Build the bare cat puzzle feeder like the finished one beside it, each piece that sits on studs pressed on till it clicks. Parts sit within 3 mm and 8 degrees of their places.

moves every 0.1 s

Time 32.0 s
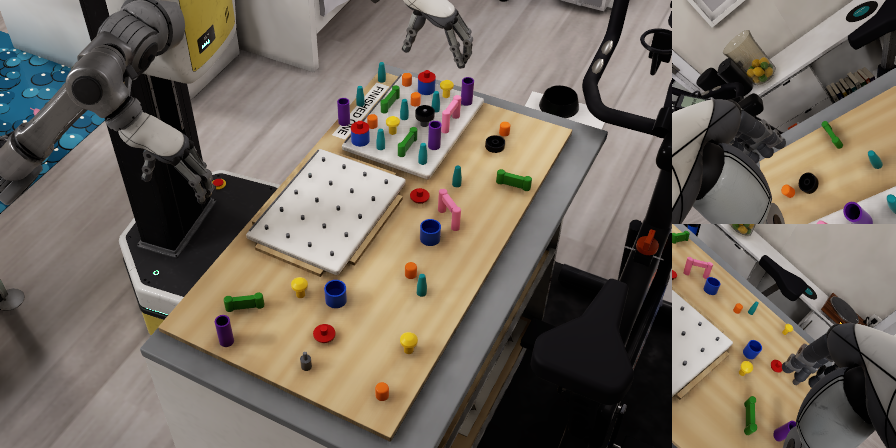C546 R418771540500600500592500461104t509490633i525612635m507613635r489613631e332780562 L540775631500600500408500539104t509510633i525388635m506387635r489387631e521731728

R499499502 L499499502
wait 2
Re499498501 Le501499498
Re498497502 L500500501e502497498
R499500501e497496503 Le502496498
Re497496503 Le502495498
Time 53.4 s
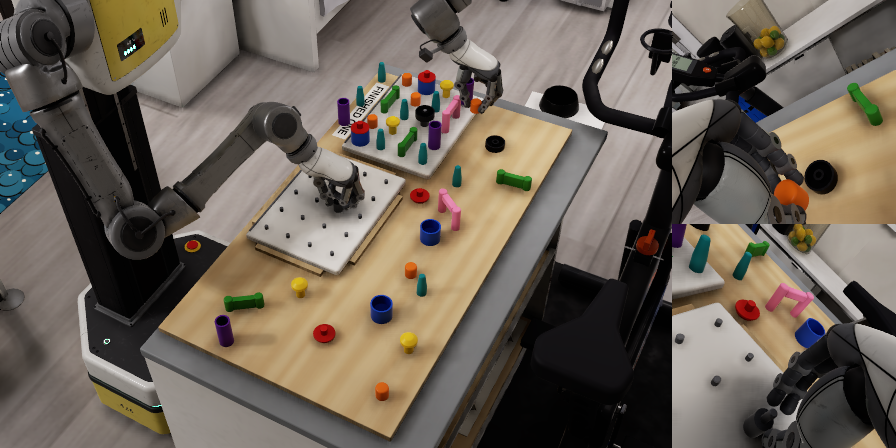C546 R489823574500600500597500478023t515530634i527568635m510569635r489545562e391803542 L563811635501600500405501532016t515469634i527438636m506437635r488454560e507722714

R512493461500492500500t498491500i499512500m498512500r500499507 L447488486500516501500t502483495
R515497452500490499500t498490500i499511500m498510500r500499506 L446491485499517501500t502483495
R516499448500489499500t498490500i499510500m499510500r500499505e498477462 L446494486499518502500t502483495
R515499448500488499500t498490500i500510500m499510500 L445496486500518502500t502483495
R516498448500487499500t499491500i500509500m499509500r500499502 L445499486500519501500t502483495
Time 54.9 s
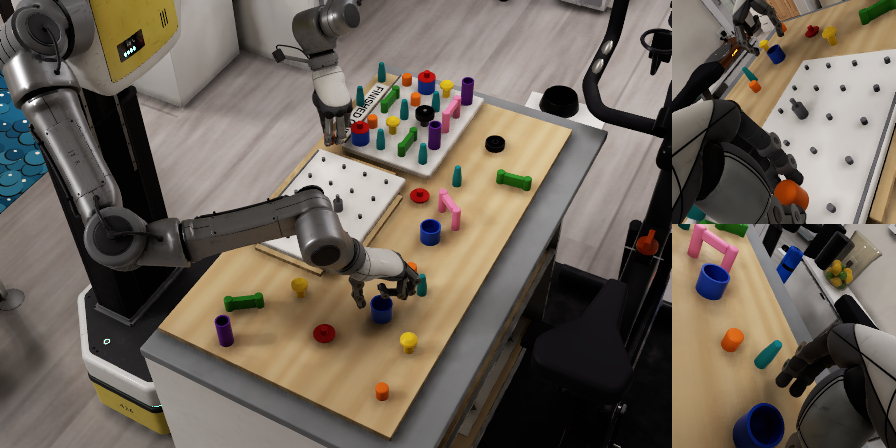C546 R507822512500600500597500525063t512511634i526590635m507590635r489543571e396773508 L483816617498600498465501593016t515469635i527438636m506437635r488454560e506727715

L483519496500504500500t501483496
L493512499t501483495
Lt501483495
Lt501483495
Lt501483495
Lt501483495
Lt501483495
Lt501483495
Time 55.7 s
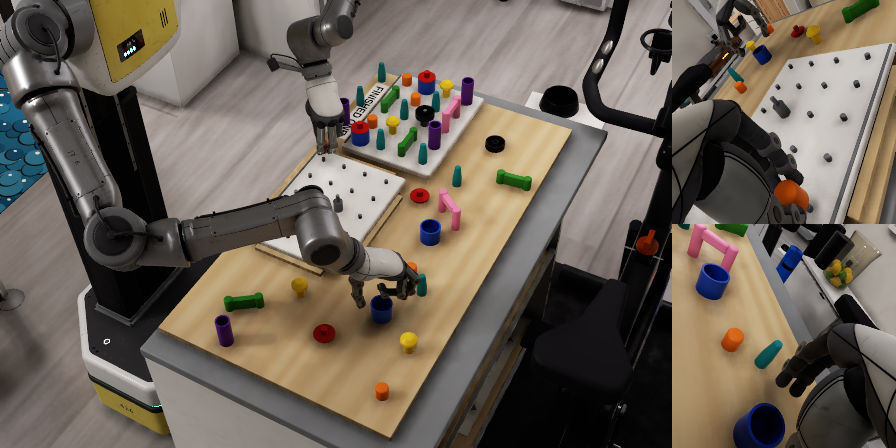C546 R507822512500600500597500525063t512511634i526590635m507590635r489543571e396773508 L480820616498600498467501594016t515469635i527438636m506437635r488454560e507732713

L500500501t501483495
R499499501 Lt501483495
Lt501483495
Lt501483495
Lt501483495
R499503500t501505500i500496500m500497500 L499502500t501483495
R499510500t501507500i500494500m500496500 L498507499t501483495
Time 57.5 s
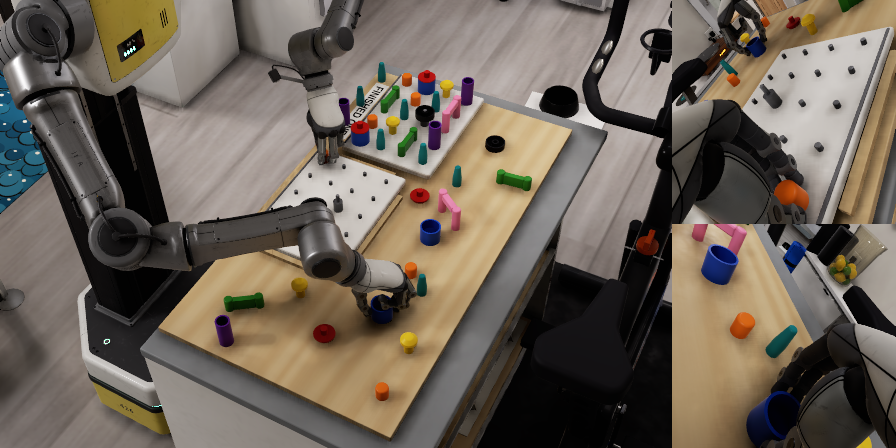C546 R507830512500600500597500525038t514522634i526576635m507576635r489543571e396776511 L480827616498600498467501594016t515469635i527438636m507437635r488454560e506738712

Rt500502500i500499500m500501500 Lt501483495
Rt501509499i500496500m500499500r500500499 Lt501483495
Rt501509499r500500497 L499501501t502474492i496516494m500509496r501500501
Rt500507499m500497499 L499503501t504462484i495522490m499515492
Rt500507499i499495499m500496499r500500497 L499505501t505459482i494523489m499517491
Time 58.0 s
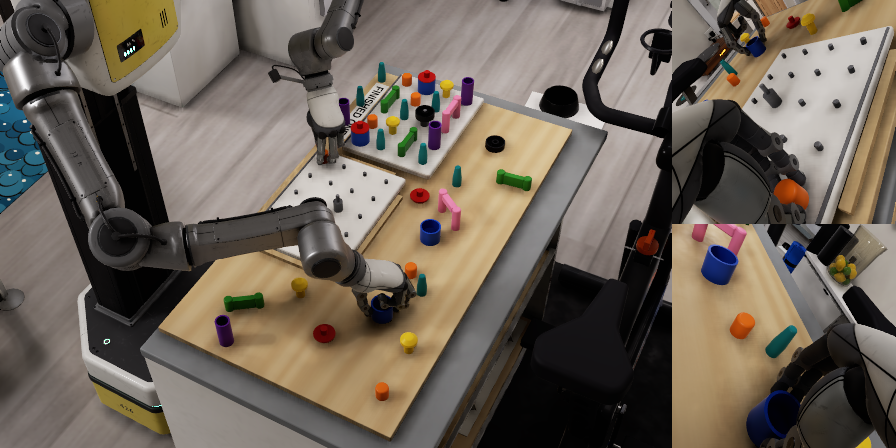C546 R507830512500600500597500525036t514524634i526576636m507576635r489543568e396776510 L480828616498600498467501594012t516468634i531442635m506438635r489454561e506738712

Rt500509499r500500497 L499508501t505459481i492523489m499517491
Rt500509499m500496499r500500497 L499511501t505460482m499518492r500500499
Rt501511498i499493499m500495499r500500497 L499514502t505460482i492520491m498518491
Rt501511498m500494499r500501497 L500515502t505460482
Rt501512498r500501497 Lt505460482i497524490
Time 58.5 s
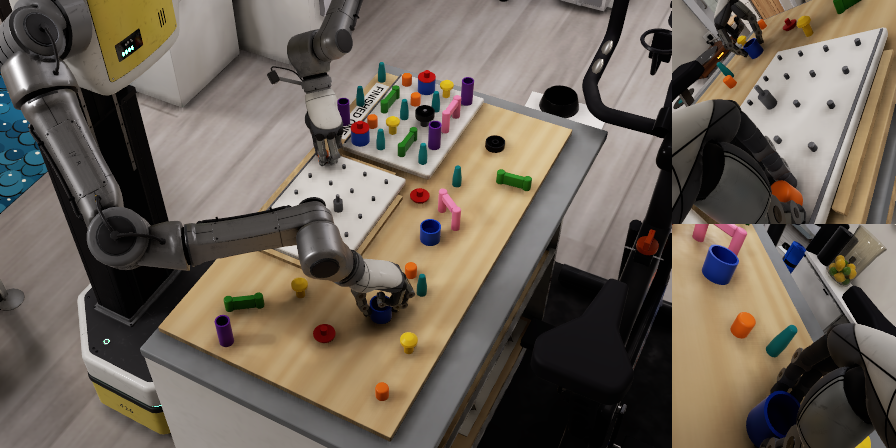C546 R507830512500600500597500525035t514524634i526575636m507575635r489544563e396776511 L479829616498600497468502595013t515468634i519438636m501439634r489454560e506739712

Rt501512497m500494498 Lt505459482
Rt501512498r500501498 Lt505459482
Rt501513498 Lt505459482
R499495502t501513497i499493498r500501499 L502510503501499500500t502476492i500514494m504509496
R497488504t501514497r500502499 L502503502t500498500i500501500m500501500
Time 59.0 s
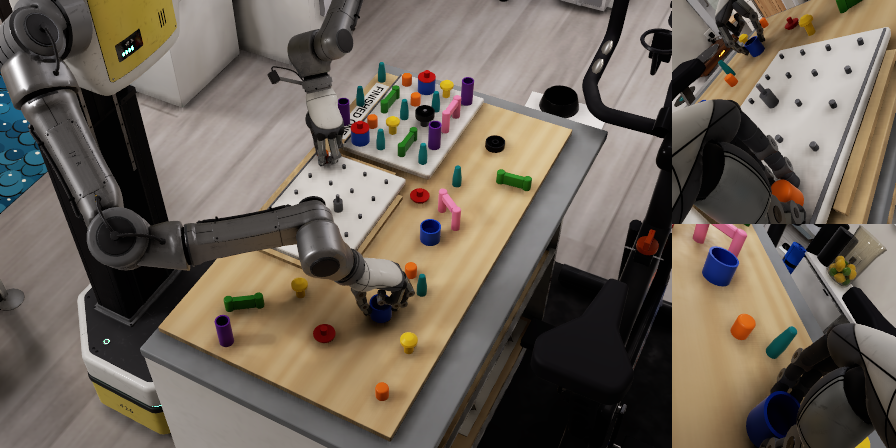C546 R507829512500600500597500525035t514524634i526575636m507575635r489545561e396776511 L479829616497600497467502594014t515468634i523439636m502439634r489454560e506739712

R491481509500499500500t501514497m500494498 L502499501t500501500i499499500m499500500
R481477517500498500500t501514497 Lm499500500
R471479525501497500500t501515497i499492499m500493498 L501499501t500500499i499500500m500499500
R464485531501497499500t501515497 Li499499500m500499500
R461490534500497499500t501515497i499492498 L500495501t500502499i499495499m500495500r500501502
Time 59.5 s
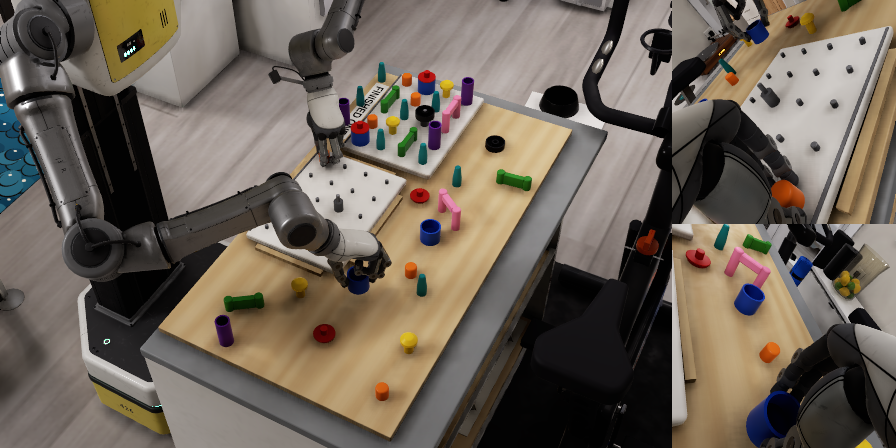C546 R495820524502600500596499529035t514524634i526575636m507575635r489547560e385777506 L480828616497600498467501594019t515471634i521435637m501437634r489454560e506738712

R460494535500496500500t501515497 L500486503t499505500i501488498m502488501r500502505
R460496535501496500500t501515497 L502478508500498500500t499507500i502484497m503485501r500501506
R459498535501496500500t501515497 L504474516500495500500i504489499m502488501r500501506e497475515
R459499535501495500500t501515497 L508474526500492500500t500502500i503496500m503495500r500501506
R459500536501495500500t501515497 L512478536501488500500i502501501m503499500
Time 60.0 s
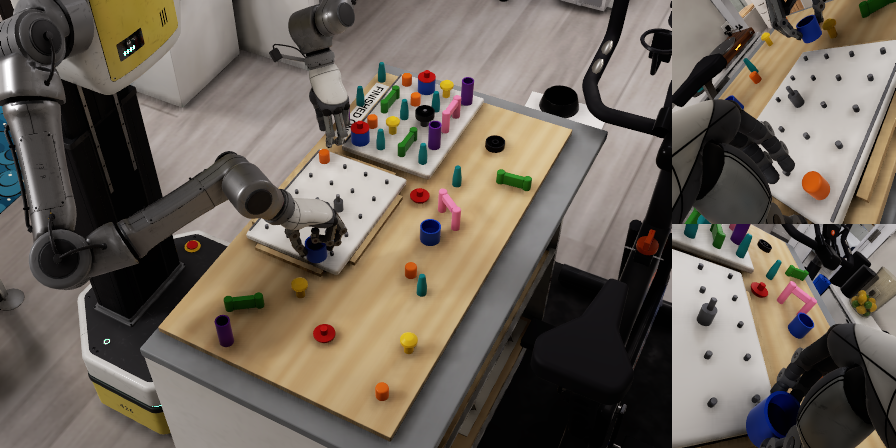C546 R475818543503600500593497536035t514524634i526575635m507575635r489547560e369783506 L484816624498600498458501591040t514477634i525421635m504421635r489456569e504728719

R459501537501496501500t501515497 L514485543501484499500
R460501536501496501500t501515497 L515491546501483499500r500500501
R461501534500496500500t501515497 L515496546501483500500m501500500r500500501
R463501532500496500500t501515497 L515498544501482500500
R468500528501497500500t501515497 L515500544501482499500
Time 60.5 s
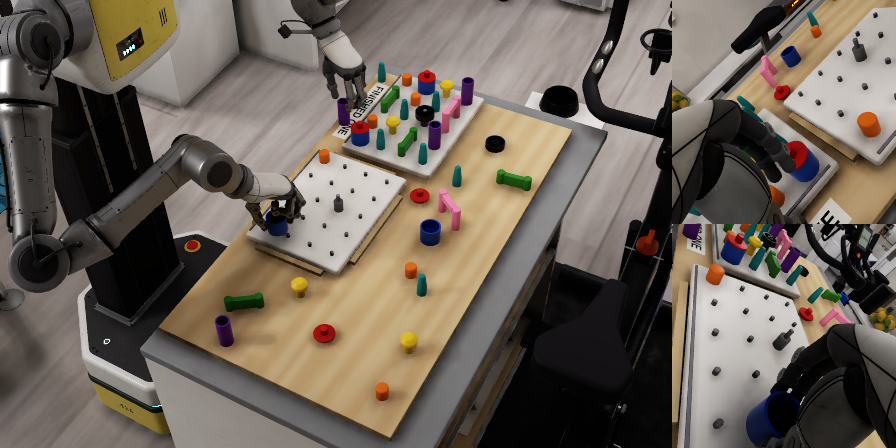C546 R456818561503600500591497542035t514524634i526575635m507575635r489547560e357789510 L493813648499600498432501573040t514477634i525422635m507422635r489456571e492718739

R475500521t501515497 L516501545501482499500
R484500513t501515497 L515503545501483500500
R493500506500499501500t501515497 L514506542501485500500
R498500502t501515497 L511508534501488499500
Rt501515497 L508510523501492499500
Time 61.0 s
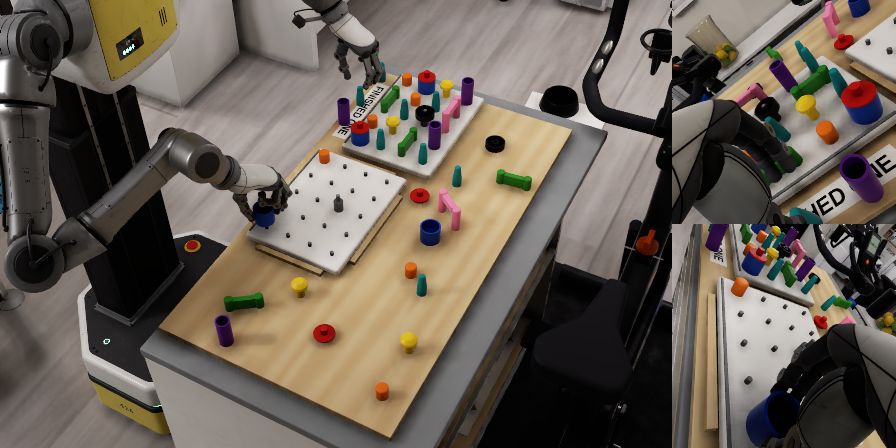C546 R450818567503600501590497543035t514524634i526575635m507575635r489547560e353791512 L501816668500600499416500554040t514477634i525422635m507422635r489456571e481711751

Rt501515497 L504509513
Rt501515497 L500504505501499500500
Rt501515497 L499500501
Rt501515497
Rt501515497
Rt501515497
Rt501515497
Rt501515497 L498499499
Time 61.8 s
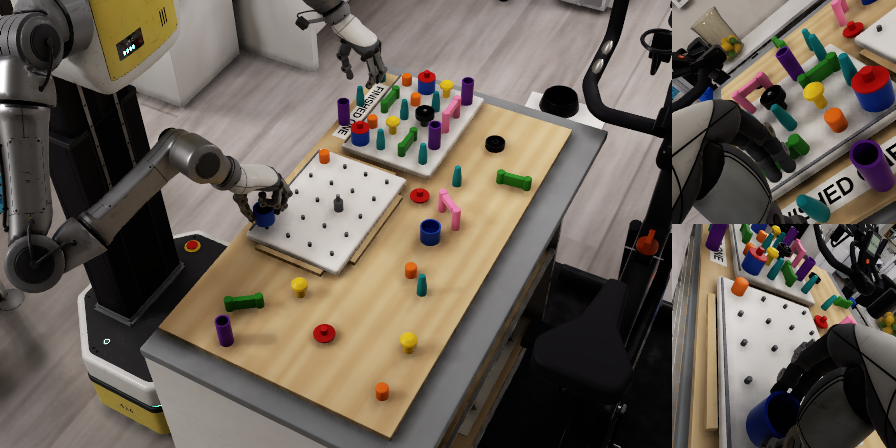C546 R450818566503600501590497543035t514524634i526575635m507575635r489547560e353791512 L502818671500600500414500551040t514477634i525422635m507422635r489456571e481711752

Rt501515497
Rt501515497
Rt501515497
Rt501515497
Rt501515497 L499500499t500499500i500501500m500501500
R499504501t501515497 L499508500t501495500i500504500m500504500
R499508502t501515497 L499517500i500505500e508512494
R499509502t501515497 L499520500i500505500m500504500
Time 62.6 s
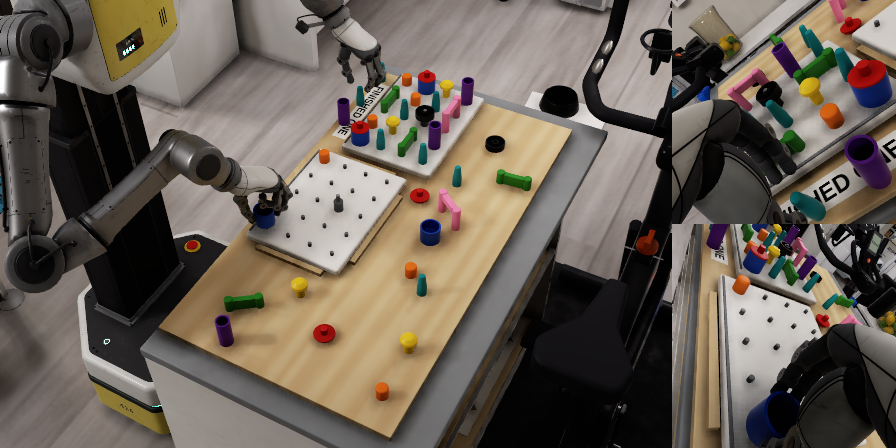C546 R450820567503600501590497543035t514524634i526575635m507575635r489547560e353792513 L502822671500600500414500551033t515473634i525425635m507425635r489456571e482714750

R499508501t501515497m499493497 L499518500t501497500i500505500m500504500
R499507500t501515497 L498513500t500497500i500505500m500504500
R498507500t501515497 L498507500t501497500i500505500m500504500
R498506500t501515497 Lt501497500i500505500m500504500
R499505500t501515497 Lt501496500i500505500m500504500
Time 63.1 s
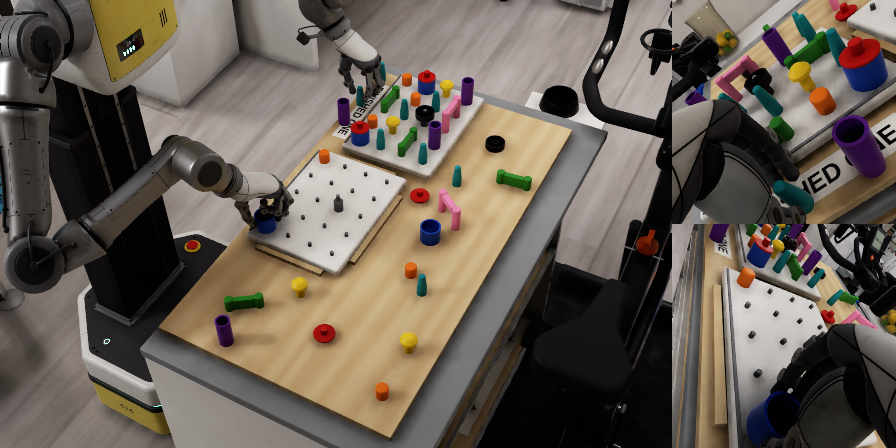C546 R450824567503600501590497543035t514524634i526575635m506574635r489547560e352794515 L502828671500600500414500551022t515469634i525433635m507431635r489456571e484719749

Rt501515497 Li500505500m500504500
Rt501515497 Lt501497500i500505500m500504500
Rt501515497 Lt501497500i500505500m500505500
Rt500515497 Lt501496500i500505500m500505500
Rt500515497 Lt500501500i500500499m500505500
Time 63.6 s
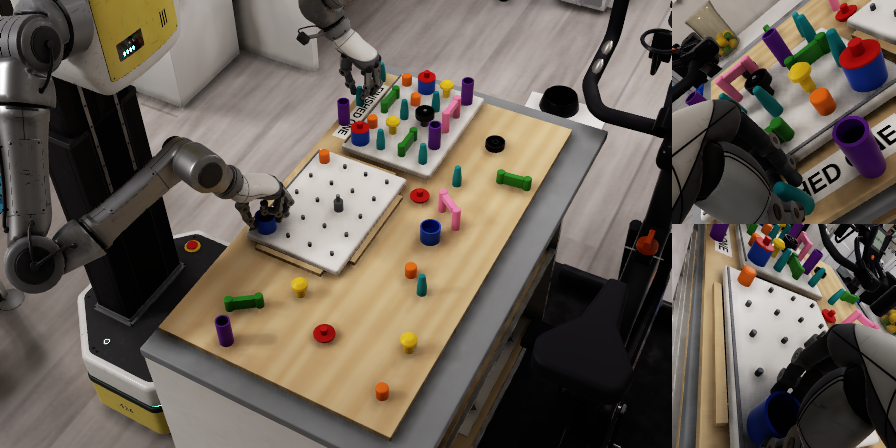C546 R451825567503600501590497543035t514524634i526575635m506574635r489547560e352794515 L502828671500600500414500551012t516466634i526439636m507437635r489456571e484719749

Rt500515497 L499500500i500500499m500505500
Rt500515497 Lt501494499i499504499m500501499
Rt500515497 Lt501487497i499507499m500502498r500500497
R499501499t500518496i499491498m500492498 Lt501490498i499505499m500500499
R499502499t502531491i498485496m500486495r500499501 Lt501491498m500502499r500500497
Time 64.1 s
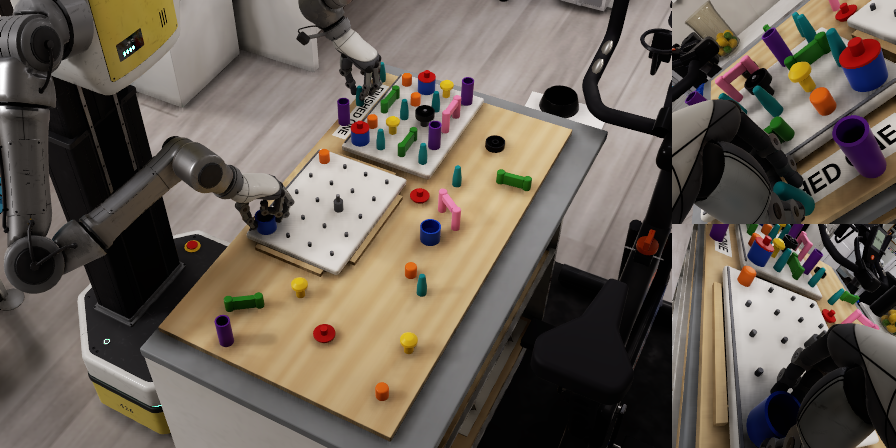C546 R451825567503600501590497543035t514524634i526575635m506574635r489547560e352794515 L502828671500600500414500551010t516465634i526440636m507439635r489456569e484719749

R498504499t504541484i497479494m500481492 Lt501490497i499506497m499503498r500500497
R498507499t504541484m500480492 Lt501489497i499507498m499504498r500500497
R498510499t504541484i497478493 Lt501489497r500500497
R497513499500500500500t504540484r500501499 Lt501489497i498507498r500500497
R497515499t505541484 Lt501489497r500499497
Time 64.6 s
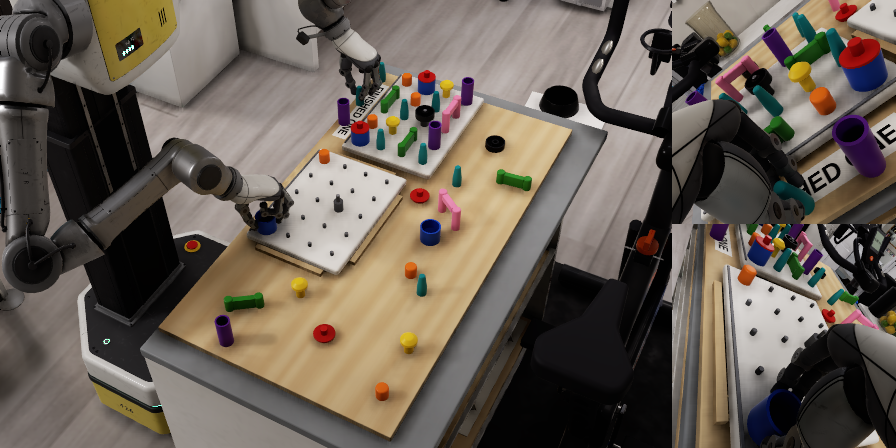C546 R450826567504600501590496543033t515526634i526575635m507574635r489546561e351794515 L502828671500600500414500551009t516465634i526440636m506439634r489456565e484719749

R498515498t505541484 Lt501489497i498508497r500499497
R497514498t505541484 Lt501488497
Rt505541484 Lt501488496r500499498
Rt505541484 Lt501487496
R497512498t504534488i498483495m499484494 L499498499t501486495i498509496m500504498r499499499
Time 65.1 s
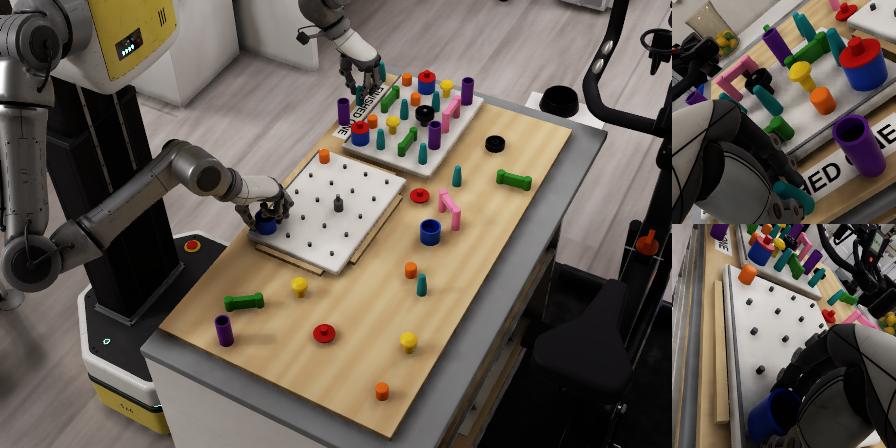C546 R451826567504600501590496543033t514525634i526574635m507574634r489547560e350794515 L502828671500600500414500551009t516464634i526440636m506439634r489455561e484719749

R498507499t501514497i499493498m500494498 L499491498t501486496r499499499
R499500500t500499500i499500500m500500501 L499481497t501486496
R498499500i499501500 L497470492500501500500t501486496i497509497
R498499499i500501500m500501500 L495464486500502500500t501486496m500504499
R499493498t500501499i500501500 L492466477500505500500t501486496
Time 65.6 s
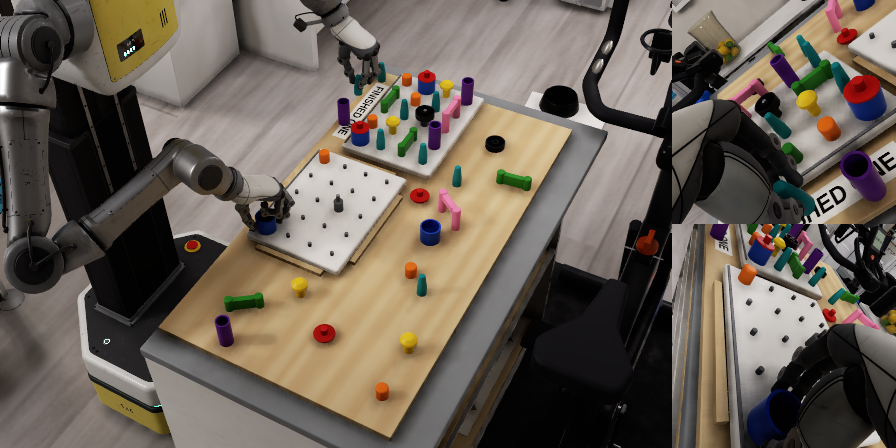C546 R451826567503600501590497543037t514523634i526576635m507576635r489547560e351794515 L501817668500600500415500552009t516464634i526440636m506439635r488454560e482712750

R500486496t500499500i500502500m500502499 L491472469500507500500t501487496i498510496
R506484488500501500500t499494500i500506500m500506500r500499503 L489482460500509500500t501487496m500504498
R512487478500503500500t499493500i500509500m500510500r500499505 L487490453500510500500t501487496
R519492466500504500500t499495500i500506500m500507501r500499506 L487496449500511500500t501486496e532520467
R524496458500505500500m500503501r500499506 L486498449500513500500t501486496e532520462
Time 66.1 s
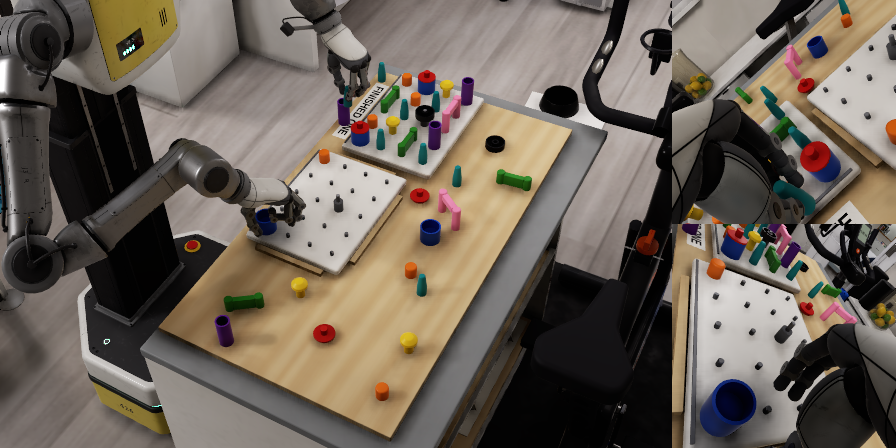C546 R457820556503600501592497539053t513516634i526585635m507585635r489546566e354789510 L494809644500600500426500567008t516464634i527440636m507439635r488454560e493717739

R526499453500506500500i500499500r500499505 L485499449499513500500t501486496i497510496e530519461
R527499453500507500500t500501500r500498504 L485500449499513500500t501486495
R527498453500507500500 L486500450500513500500t501486495
R527499453500507500500 L486500450500513500500t501486495
R527499453499507500500r500500501 L486500450499513500500t501486496
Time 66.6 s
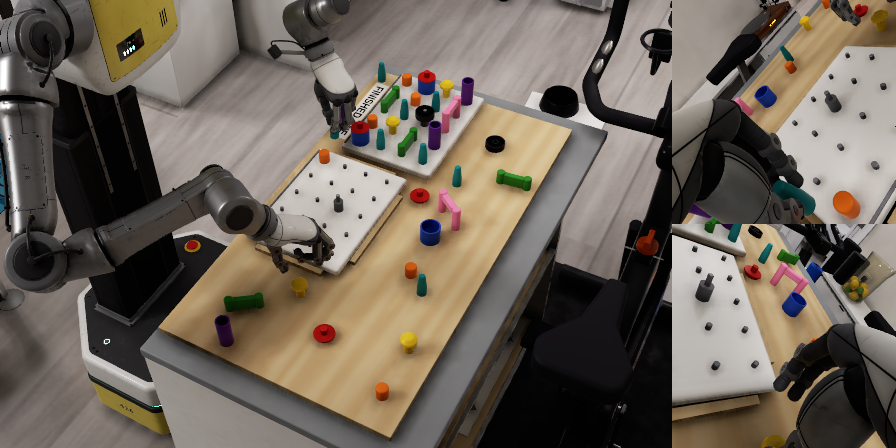C546 R471820530502600501596498528052t513517634i526585635m507585635r489543571e360781503 L486809617500600500444500583008t516464634i526440636m507439635r488454560e506727716

R527499454499507500500 L486501450499513500500t501486496
R526499454499507500500 L486503450499512500500t501486496
R526499454500507499500 L486504451499512500500t501486496
R527500454500507499500 L487507454499511500500t501486496
R527500455499507500500 L488509459499509500500t501486496
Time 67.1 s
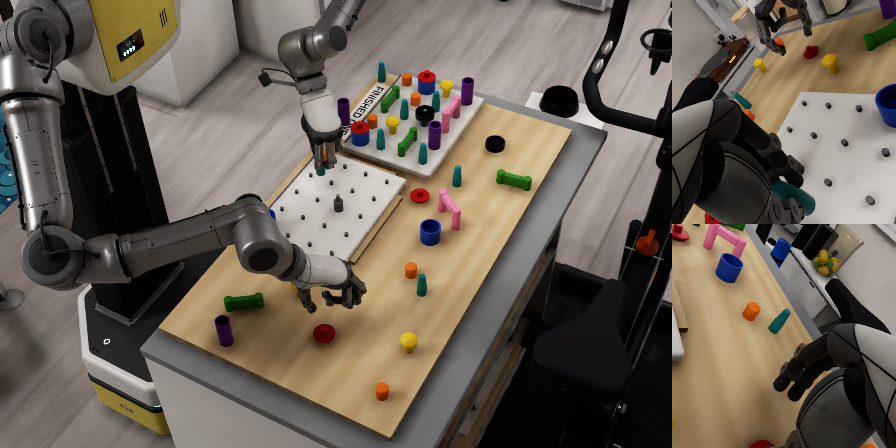C546 R485820505501600501599499516052t513517634i526585635m507585635r489544571e370775500 L479812592500600500463500593009t516464634i526440636m507439635r488454560e511734690

R527500455499507500500 L491512471499506500500t501486496
R527500455499507500500 L495512484t501486496m500503499
R528500455499507500500 L498509494t501486496
R527501456498507500500 Lt501486496
R526503458498506500500 Lt501486496i497511496
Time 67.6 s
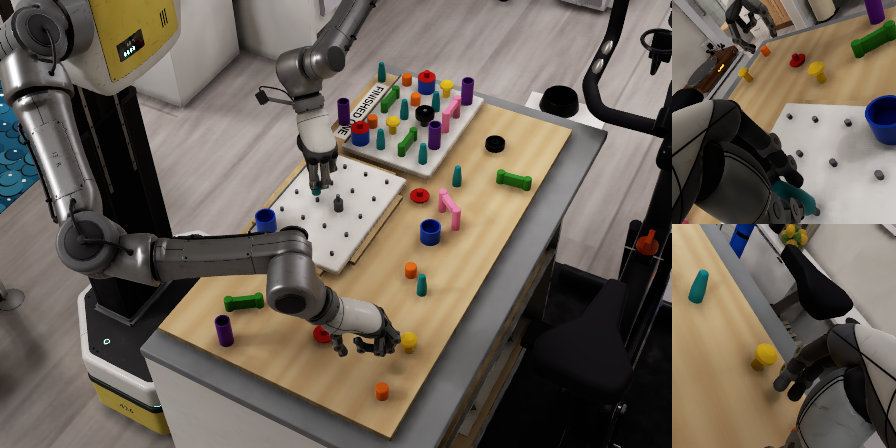C546 R499821479500600501600500503052t513517634i526585635m507585635r489544571e387768501 L477816585500600500467500594009t516464634i526440636m507439635r488454560e511739681

R523505461499505500500 L499499502500501500500t501486496
R518507470499504500500 L499499501t501486496
R511508481 Lt501487496
R505506492498501499500 Lt501487496
Lt501487496
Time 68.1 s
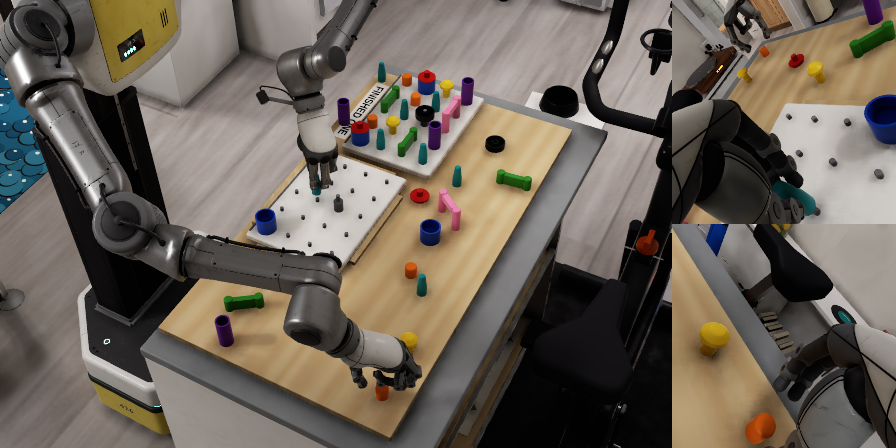C546 R506825467500600501600500498052t513517634i526585635m507585635r489544571e403762506 L477816585500600500468500595009t516464634i526440636m507439635r488454560e511738681

Lt501486496
Lt500486496
Lt500487496
Lt500487496
Lt500486496
R499499502 L500500502t500486496
Lt500486496
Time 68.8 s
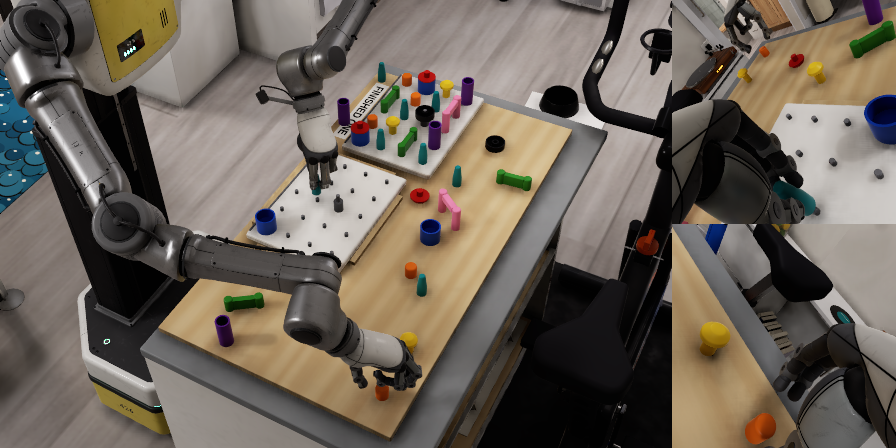C546 R506825467501600500600499498052t513517634i526585635m507585635r489544571e403763506 L477816585500600500468500595009t516464634i526440636m507439635r488454560e511738681

R499498502 L499499502t500486496
Lt500487496
Lt500487496
R498502502t500503500i500497500m500497500 L499501501499500499500t500487496
R498509502t501505500i500495500m500495500 L499505501497500497500t500486496
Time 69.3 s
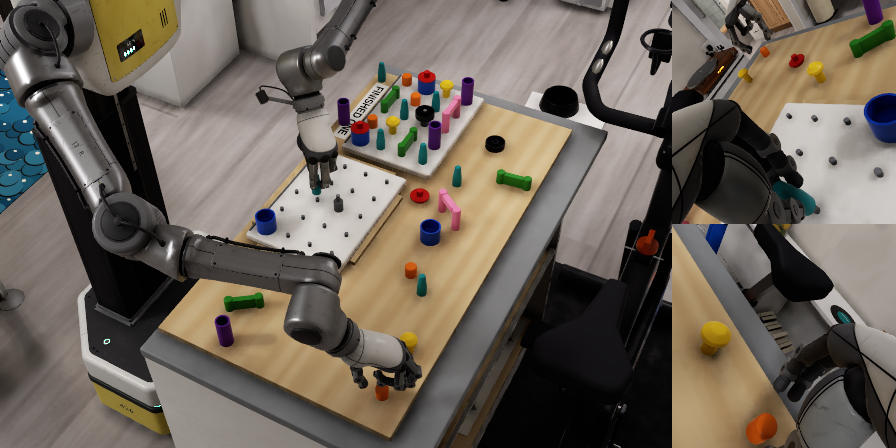C546 R505826467501600500600499499049t513518634i526583635m507583635r489544571e403763506 L477817585501600499468501595009t516464634i526440636m507439635r488454560e511739681

R499515502m500495500 L498508501497500497500t500486496
R499515502t501504500i499495500m500495500 L498508501t500487496
R499512502i500495500m500495500 L499507501t500487496
R498507502t500503500m500495500 L499506501t500487496
R499502502t500503500i500496500m500495500 L499506501t500487496i497512495
